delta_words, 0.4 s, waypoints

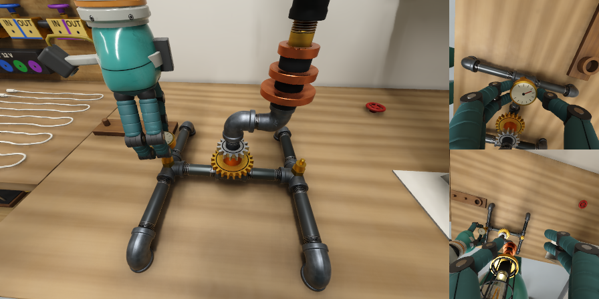R 108 -103 333, 0 100 0, 97 0 23, 66, tips 0 -42 146, 12 41 147, -12 41 147. L -101 171 203, 0 100 0, -15 0 99, 35, tips 0 27 145, 12 -25 146, -12 -25 146. Base. Head -16 44. Camera 270, 0 69 72, 100 0 0

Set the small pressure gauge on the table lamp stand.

R right 0 open 1t500500500i500500500m500501500 L down 5 cw 1 close 14t500480492i500517495m500517495 B500500500 E500500
